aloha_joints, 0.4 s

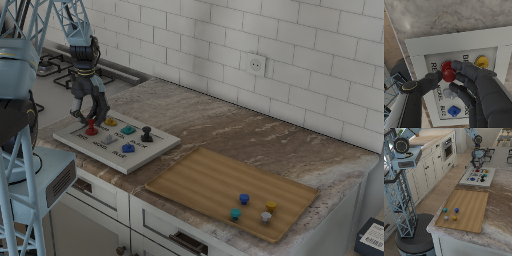R joints -13 48 -2 98 2 34 41, 738 135 988, 0 -1 -100, 85 -52 0, 26, tips 0 -23 176, 30 15 177, 0 27 178, -30 14 176. Torso joints 680. Camera -863 -718 1913, 85 25 -47, 29 -96 2
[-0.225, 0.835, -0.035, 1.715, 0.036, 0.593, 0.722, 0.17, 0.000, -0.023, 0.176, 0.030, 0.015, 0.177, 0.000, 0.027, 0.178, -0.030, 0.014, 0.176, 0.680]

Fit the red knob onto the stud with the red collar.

[-0.383, 0.858, -0.253, 1.706, 0.325, 0.622, 1.397, 0.08, 0.000, -0.014, 0.173, 0.030, 0.015, 0.177, 0.000, 0.014, 0.175, -0.030, 0.014, 0.176, 0.680]
